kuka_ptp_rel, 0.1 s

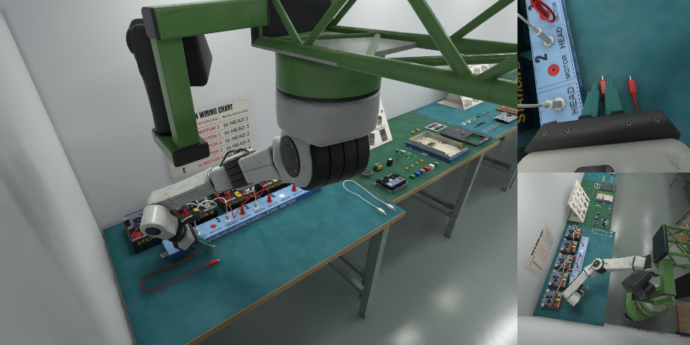R joints 11 58 -99 55 -133 98 151, 785 81 39, -6 -61 -79, -100 10 0, 12. Torso joints 536. Base. Camera 22 300 812, 73 -43 -53, -54 -84 -5

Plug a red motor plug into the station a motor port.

PTP_REL {A1 3.98, A2 1.51, A3 0.92, A4 6.10, A5 1.81, A6 0.72, A7 1.06}
GRIP(0.0)
